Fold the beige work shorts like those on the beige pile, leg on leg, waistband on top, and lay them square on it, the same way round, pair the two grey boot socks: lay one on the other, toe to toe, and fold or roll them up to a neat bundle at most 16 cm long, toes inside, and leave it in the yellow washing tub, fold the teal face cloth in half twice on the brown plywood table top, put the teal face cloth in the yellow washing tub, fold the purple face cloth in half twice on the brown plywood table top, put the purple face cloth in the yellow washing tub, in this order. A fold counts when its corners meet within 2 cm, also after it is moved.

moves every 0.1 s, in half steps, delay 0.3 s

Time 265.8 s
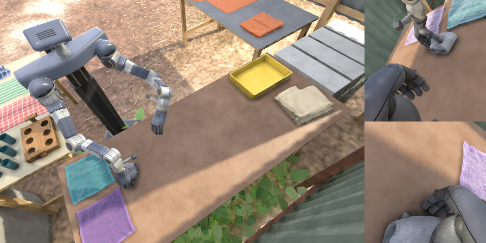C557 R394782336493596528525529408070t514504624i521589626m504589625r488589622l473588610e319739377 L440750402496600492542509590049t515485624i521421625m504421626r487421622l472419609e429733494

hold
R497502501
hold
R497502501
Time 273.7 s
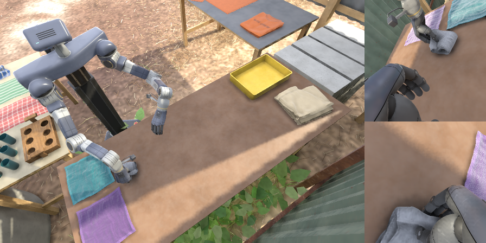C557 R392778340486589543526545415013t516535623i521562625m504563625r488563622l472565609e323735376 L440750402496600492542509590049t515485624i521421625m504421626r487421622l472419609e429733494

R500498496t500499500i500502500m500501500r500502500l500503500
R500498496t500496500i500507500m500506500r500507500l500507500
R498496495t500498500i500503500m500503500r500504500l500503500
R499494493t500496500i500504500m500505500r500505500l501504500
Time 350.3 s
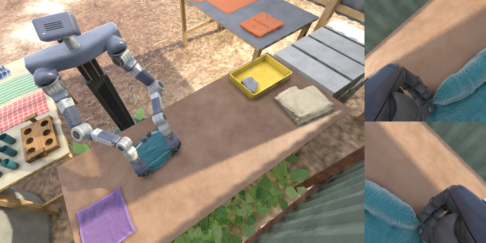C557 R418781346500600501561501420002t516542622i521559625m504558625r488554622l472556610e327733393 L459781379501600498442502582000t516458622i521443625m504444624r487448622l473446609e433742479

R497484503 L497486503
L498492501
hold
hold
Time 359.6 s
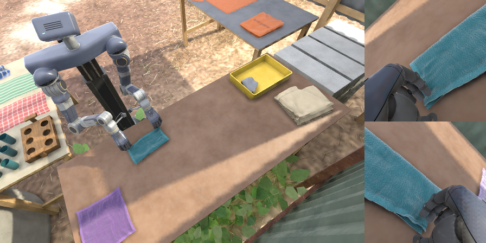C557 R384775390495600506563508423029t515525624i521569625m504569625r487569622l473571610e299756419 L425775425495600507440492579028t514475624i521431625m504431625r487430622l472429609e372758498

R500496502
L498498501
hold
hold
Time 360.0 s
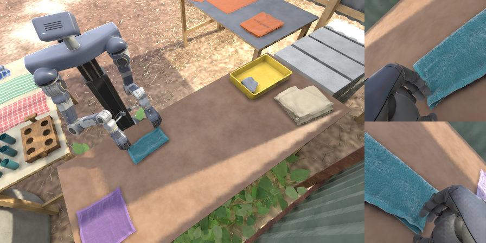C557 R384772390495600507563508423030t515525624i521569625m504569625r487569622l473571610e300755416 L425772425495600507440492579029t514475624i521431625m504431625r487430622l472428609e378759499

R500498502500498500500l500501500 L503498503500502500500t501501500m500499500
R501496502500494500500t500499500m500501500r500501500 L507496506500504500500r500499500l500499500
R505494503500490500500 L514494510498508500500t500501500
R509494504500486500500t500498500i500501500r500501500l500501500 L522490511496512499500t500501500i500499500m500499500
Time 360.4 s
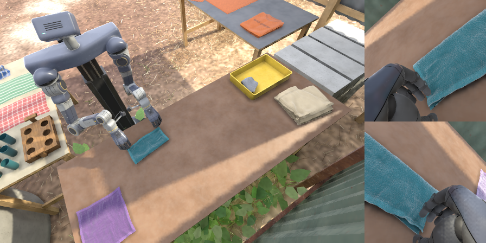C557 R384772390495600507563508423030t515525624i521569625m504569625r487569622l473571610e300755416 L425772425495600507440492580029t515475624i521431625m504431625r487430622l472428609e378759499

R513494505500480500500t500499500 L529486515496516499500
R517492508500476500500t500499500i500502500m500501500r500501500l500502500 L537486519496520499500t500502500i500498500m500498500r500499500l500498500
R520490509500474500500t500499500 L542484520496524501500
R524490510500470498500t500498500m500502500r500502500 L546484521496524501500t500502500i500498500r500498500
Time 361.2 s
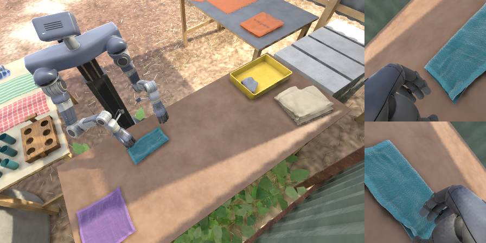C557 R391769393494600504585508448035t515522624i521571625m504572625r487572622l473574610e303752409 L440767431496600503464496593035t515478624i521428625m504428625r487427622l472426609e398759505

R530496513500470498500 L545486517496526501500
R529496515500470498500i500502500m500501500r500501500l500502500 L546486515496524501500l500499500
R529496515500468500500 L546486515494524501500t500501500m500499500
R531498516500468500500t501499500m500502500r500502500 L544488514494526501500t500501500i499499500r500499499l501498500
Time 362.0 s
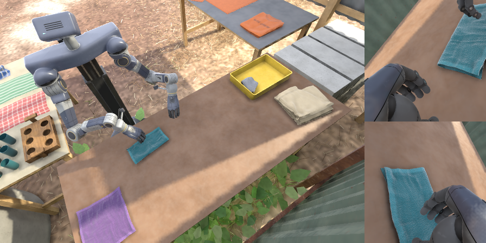C557 R404768398493600501599508489040t515520624i521574625m504575626r487575622l473577610e310746400 L460761437496600497500503600040t515481624i521425625m504425626r487425621l473423609e420750514

R539506519500470498500i500501500 L547490511496524501500
R540506522500470498500t500499500i500501500m500501500r500501500 L545490511494524501500t500501500i500499500m500499500r500498500l500499500
R542506522498470500500 L545490511494526499500i500499500l500499500
R544508523499468498500t500498500i500501500m500501500r500501500l500501500 L547490509496526499500i500499500m500499500l500499500
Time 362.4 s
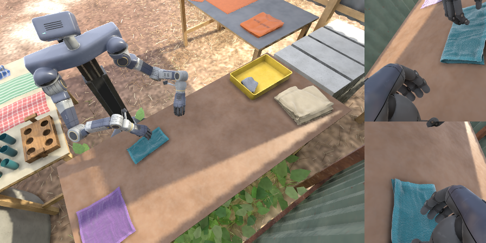C557 R413769402493600500599507512043t515518624i521575625m504576626r487576622l472578610e317740395 L471759440496600494519506598043t515482624i521424625m504424626r488424621l472422609e430744515

R546510523500468498500i500501500 L547490509496524499500i500499500
R548510524500470498500i500502500m500501500r500502500l500501500 L545492509496524499500t501501500i500499500m500499500l500499500e544454486
R545510525500472500500i500501500 L542492506496524499500e541454483
R540510524500474500500t500499500i500501500m500501500l500501500 L538492505496520499500t500501500i500499500r500499500l500499500e536458478
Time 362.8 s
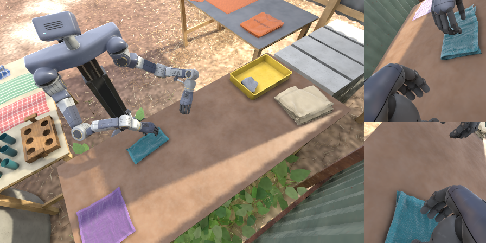C557 R423771407494600498593507535045t515517624i521577625m504577626r487577622l472579610e326735394 L482757442494599492537510592045t514483624i521423625m504423626r487422621l472421609e440736513

R532508520500480498500 L530494505496516499500
R525506514500484498500 L522496503496514499500
R516502510500488498500 L512496501498510500500
R509500506 L508496502
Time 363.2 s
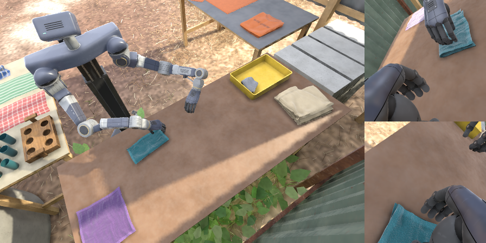C557 R434774412494600497583507555047t515516624i521578625m504578626r487579622l472580610e340728397 L492756443492599489553513584046t515484624i521422625m504422626r487422621l472420609e450725509

R501500502498498500500 L501498502500502500500
L498498501
hold
hold
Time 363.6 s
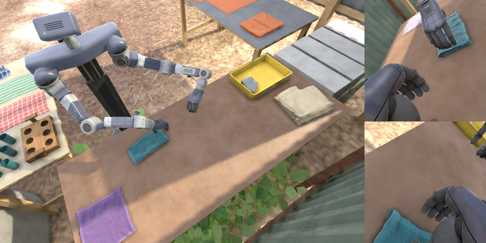C557 R437774414495600497580506560048t515515624i521578625m504578626r487579622l472580610e343726399 L495756443492599489557514581047t515484624i521422625m504422626r487421621l472419609e453722506

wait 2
L496498501
L494498501
hold
R498498501
hold
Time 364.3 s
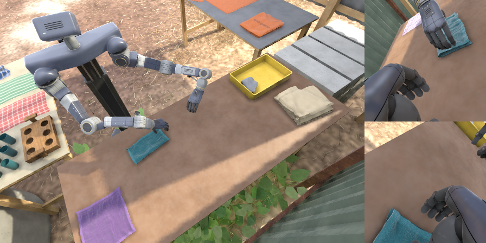C557 R437774413495600496580507560048t515515624i521578625m504578626r487579622l472580610e344726399 L494756443492599489557514581047t515484624i521422625m504422626r487421621l472419609e453722506

hold
R498502501
R496506501
R496512501
R496516499
R494518501
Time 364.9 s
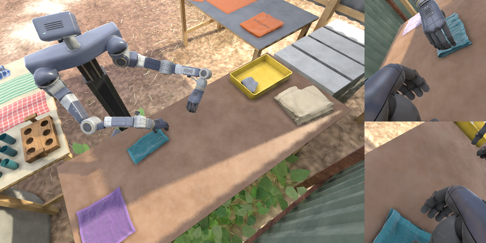C557 R437775414495600496580507560048t515515624i521578625m504578626r487579622l472580610e344726399 L494756443491599489557514581047t515484624i521422625m504422626r487421621l472419609e453722506

R494518501
R496518501500500498500
R496516501
R496516501
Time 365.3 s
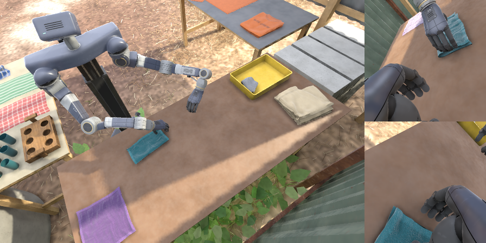C557 R437779414495600496580507560048t515515624i521578625m504578626r487579622l472580610e343728400 L494756443491599489557514581047t515484624i521422625m504422626r487421621l472419609e453722506

R496516499
R496512501
R496508501
hold
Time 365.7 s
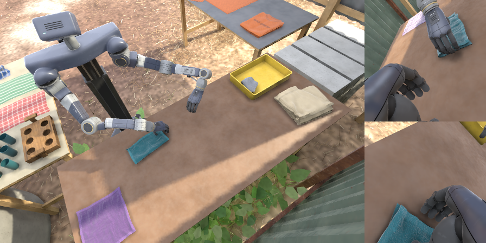C557 R436783413495600496580506560048t515515624i521578625m504578626r487579622l472580610e343729401 L494756443492599489557514581047t515484624i521422625m504422626r487421621l472419609e453722506

hold
hold
R498500501
R498502501
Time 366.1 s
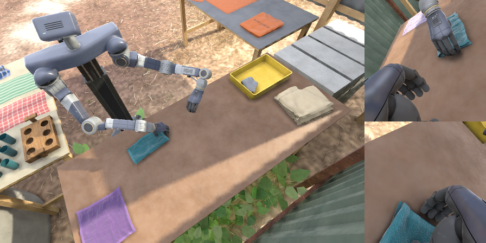C557 R436785413495600496580506560048t515515624i521578625m504578626r487579622l472580610e342730401 L494756443491599489557514581047t515484624i521422625m504422626r487421621l472419609e453722506

hold
R496502501
R496504499m501501500
hold
Ri499501500
hold
R496504501
hold
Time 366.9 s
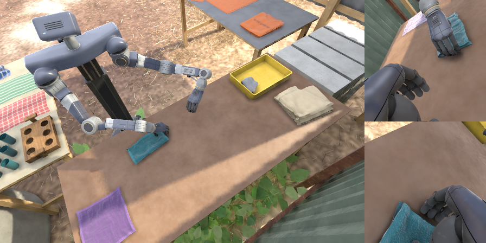C557 R436785413496600496580505560048t515515624i521578625m504578625r487579622l472580610e342730401 L494756443492599489557514581047t515484624i521422625m504422626r487421621l472419609e453722506

R498506500
hold
R496504499t501500501m499501500
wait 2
Rt501501500
Ri500502501
Rt500504499i500499500r500494500l500494500
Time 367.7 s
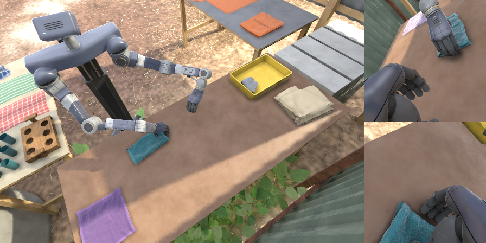C557 R436785413496600497580505560048t515515625i521578625m504578625r487579622l472580610e343730401 L494756443492599489557514581047t515484624i521422625m504422626r487421621l472419609e453722506

R492506498t501509499i500496500m500498500
R491506496t501514498i500494499m501496500
R489504495t501516497i500490499m501495499r500498500
R489504495m500495499r500497500l500497500
R491504496t501511497i500492499m500494499r500496500l500496500
R491504494t500508498i500493499m500495500r500495500l500495500
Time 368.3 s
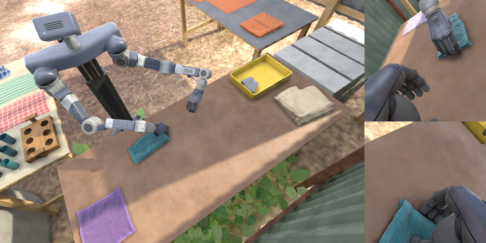C557 R436785413496600497580505560035t516526624i521575625m504576625r487573622l472575610e342730401 L494756443491599489557514581047t515484624i521422625m504422626r487421621l472419609e453722506

R491504494i500494499m500496500r500496500
R491502496t500504500i500495500m500496500r500496500l500496499
R489502495r500497500
R489504495t500503500i500496500m500496500r500496500l500496500
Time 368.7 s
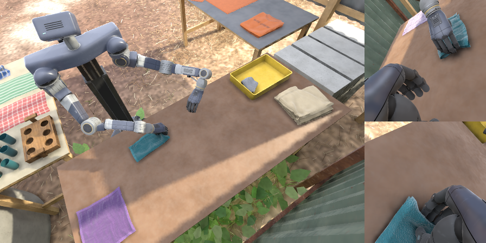C557 R435785412496600497580505560014t516538620i521565624m504569624r487568622l472570610e341731400 L494756443492599489557514581047t515484624i521422625m504422626r487421621l472419609e453722506

R491504496r500496500l500497500
R491506496t500503500i500495499m500496500r500496500l500496500
R489506493
Rt500501500r500498500l500498500
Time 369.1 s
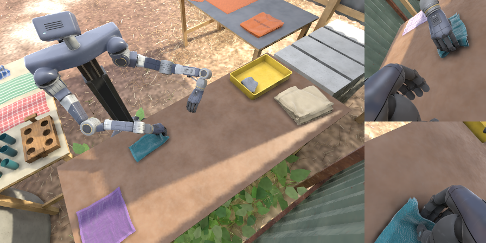C557 R434785411496600496580505560008t516541621i521562624m504565624r487564622l472566609e340731400 L494756443491599489557514581047t515484624i521422625m504422626r487421621l472419609e453722506

Rt499498501i500497500r500498500l501498500
Rt499495502i500498500
Rt499494502i500499500m500500501
Rr500499499l500499500
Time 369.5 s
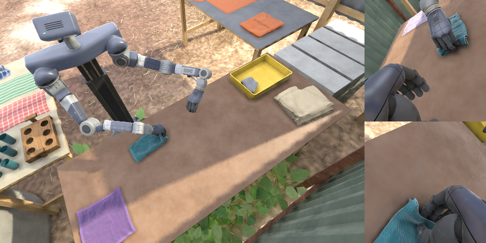C557 R433785411496600497580505560005t516542621i521562624m504563624r487561622l472562609e339731400 L494756443492599489557514581047t515484624i521422625m504422626r487421621l472419609e453722506

Rt499495501
Rt500495502r500499500
R492506498t500499501
R491506496t500504499i500496499m500498499
Rt501509497i500493498m500496498l500499500
R493506496t501510497i499492498r500499500
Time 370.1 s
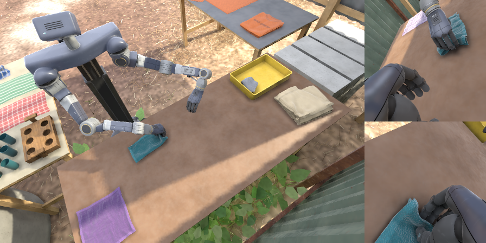C557 R433785411496600496580505560009t515538623i521562625m504563625r487558622l473560609e339732400 L494756443492599489557514581047t515484624i521422625m504422626r487421621l472419609e453722506

R492506498
R492504498
R493506496t501509497i500492498m500497499r500499500l500499500
hold
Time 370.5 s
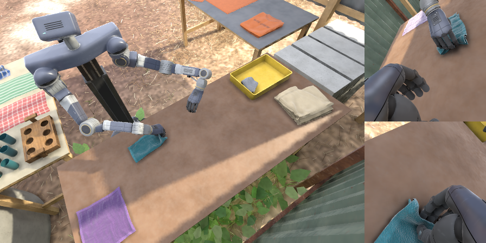C557 R432785410496600496580505560004t515541622i521560625m504561624r487558622l473559609e338732399 L494756443492599489557514581047t515484624i521422625m504422626r487421621l472419609e453722506

Rr500499500l500499500
Rm500496499r500499500l500499500
hold
hold
Rt501509496i500491497r500499500
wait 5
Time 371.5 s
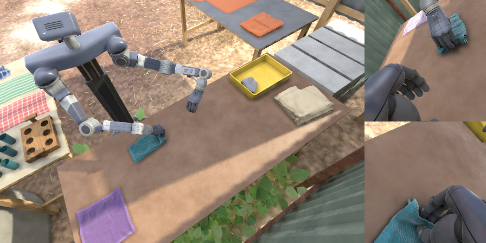C557 R432785410496600497580505560004t516541622i522560625m504560624r487556622l472558609e338732399 L494756443492599489557514581047t515484624i521422625m504422626r487421621l472419609e453722506

R492500498
R492494498
R492486498t501510497
R493478496
R495474497
R494474499m500496499l500499500
R494476499
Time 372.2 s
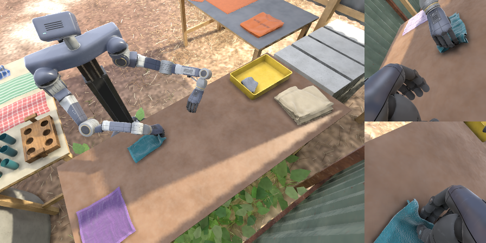C557 R431783409495600496580506560004t516541622i522559625m504560624r487556622l472558609e337732398 L494756443491599489557514581047t515484624i521422625m504422626r487421621l472419609e453722506

R494478499r500499500
R494482499
R494486499t501511496
R496490499
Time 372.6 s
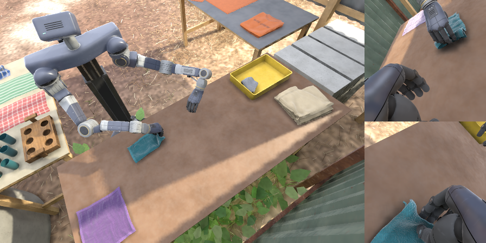C557 R430779409496600496580506560003t516541622i522560625m504559625r487556622l472557609e337731397 L494756443492599489557514581047t515484624i521422625m504422626r487421621l472419609e453722506

hold
hold
hold
R496498501
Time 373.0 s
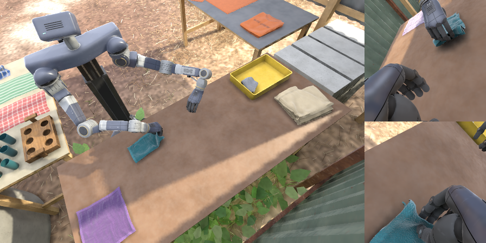C557 R430776408496600496580506560003t516541622i522560625m504559625r487555622l472557609e336731396 L494756443491599489557514581047t515484624i521422625m504422626r487421621l472419609e453722506

R494496499502500499500
R491494496
R487490493503500497500
R482486490503502497500
R478486487503502495500
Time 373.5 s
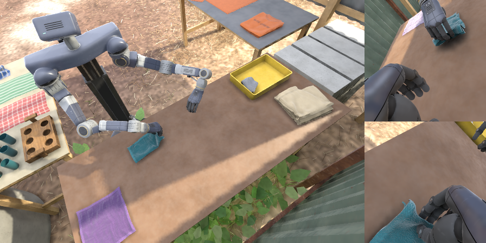C557 R429775408496600497580505560003t516541623i522560625m504559625r487555622l472557609e336731396 L494756443491599489557514581047t515484624i521422625m504422626r487421621l472419609e453722506

R477484486503502495500
R475484486503502495500
R475486484504500493500
R475488482506500493500
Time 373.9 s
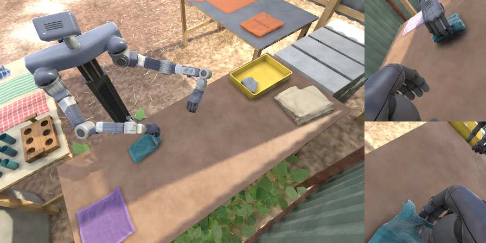C557 R426773406499600499581501559003t516542622i522560625m504559625r487555622l472557609e332733395 L494756443491599489557514581047t515484624i521422625m504422626r487421621l472419609e453722506

R474488481506502493500
R471488483506502493500i499491497
R471490483506502493500
R472492481506502493500e470510497
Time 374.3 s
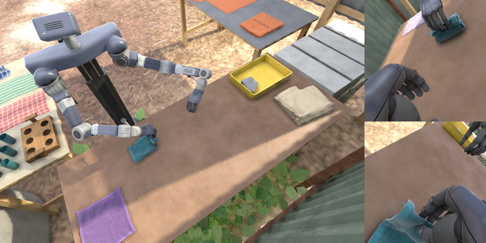C557 R421770402505600503581494558003t516542622i522560625m504559625r487555622l472557609e325736394 L494756443491599489557514581047t515484624i521422625m504422626r487421621l472419609e453722506

R472492481506502491500e470510497
R473496483506502491500
R473502483506502493500
R474506481504502493500l500499500
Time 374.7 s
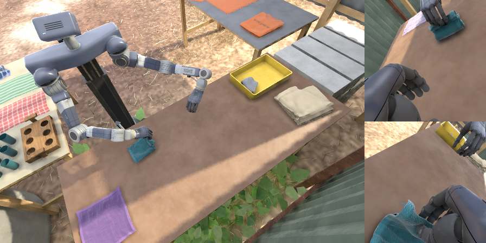C557 R415768398511599507581487557003t516542622i521560625m504559625r487555622l472557609e318739394 L494756443491599489557514581047t515484624i521422625m504422626r487421621l472419609e453722506

R474510481504502493500i499490497
R473512483506502493500
R473514483506502493500r500499499
R475516484506502493500m501495498
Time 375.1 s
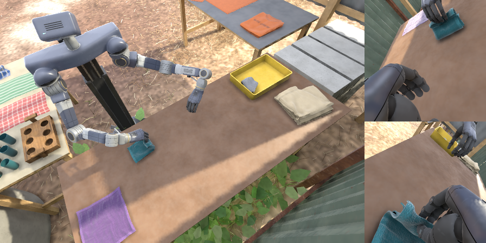C557 R411769394516598510581481555003t516542622i521560625m504559625r487555622l472556609e313742396 L494756443491599489557514581047t515484624i521422625m504422626r487421621l472419609e453722506

R475516484506502493500
R475518484504502493500
R475518484504502493500
R477518486503502495500
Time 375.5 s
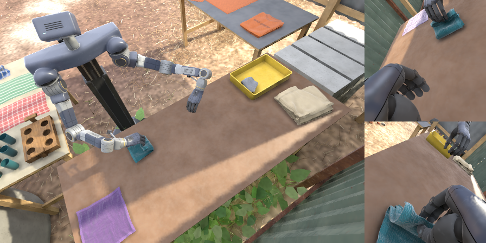C557 R406772391521597515581474553003t515542622i521560625m504559625r487554621l472556609e308745399 L494756443491599489557514581047t515484624i521422625m504422626r487421621l472419609e453722506

R478516487503500497500
R480514487503500497500
R484512490503502497500
R487510493503502497500
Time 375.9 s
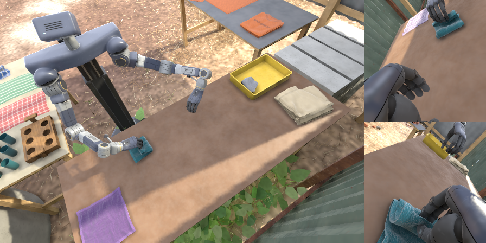C557 R401776387526595517580469551003t515542622i521560625m504559625r487554621l472556609e305748402 L494756443491599489557514581047t515484624i521422625m504422626r487421621l472419609e453722506

R491506496
R492504498
R496502499
hold
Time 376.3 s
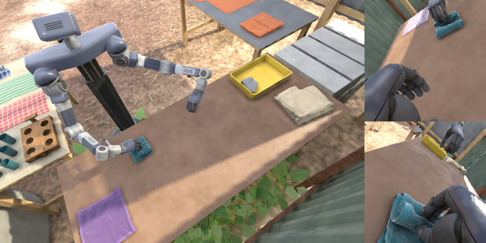C557 R398779385529594519580466549003t515542622i521560625m504559625r487554621l472556609e303749403 L494756443491599489557514581047t515484624i521422625m504422626r487421621l472419609e453722506

hold
hold
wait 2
R498500501498500501500
R498500501495500503500
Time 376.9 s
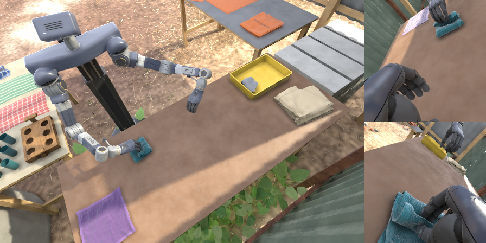C557 R398779385528594519580466549003t515542622i521560625m504559625r487554621l472556609e303749404 L494756443491599489557514581047t515484624i521422625m504422626r487421621l472419609e453722506

R498500501495500505500
R498498501497500505500
R500498502494500507500
R500500502494500507500
R498500501494500507500
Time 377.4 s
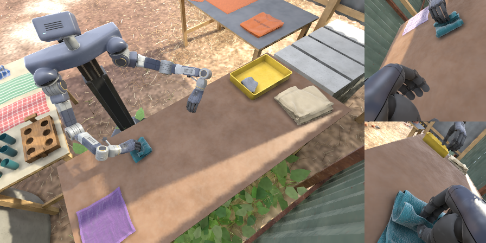C557 R398780385526595516581469550003t515542622i521560625m504559625r487554621l472556609e303749403 L494756443491599489557514581047t515484624i521422625m504422626r487421621l472419609e453722506

R498500500496500507500
R498498500497500505500t501507498i499492498m500496499r500501500l500501500
R496498501497500505500t500498501i500497499m500499500r500504500l500505500
R496500501497500505500t500492502i500501500m500501500r500506500l500507500
